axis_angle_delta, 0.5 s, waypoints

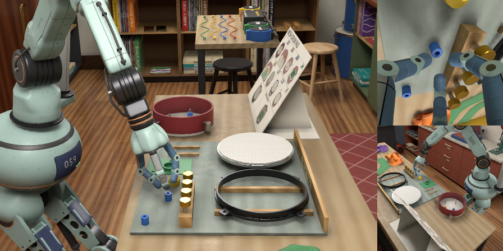R 495 -245 912, 34 -1 -94, 94 0 34, 26, tips 0 -21 147, 19 10 147, -18 10 147. Base. Camera 995 -1306 1538, -35 86 -38, 93 37 -3

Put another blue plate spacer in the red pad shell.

position: 0.2 0.3 -3.1; rotation: -0.66 -0.49 0.57 0.1; gripper: 2.6; index: -0.1 0.0 0.0; middle: 0.0 0.0 0.0
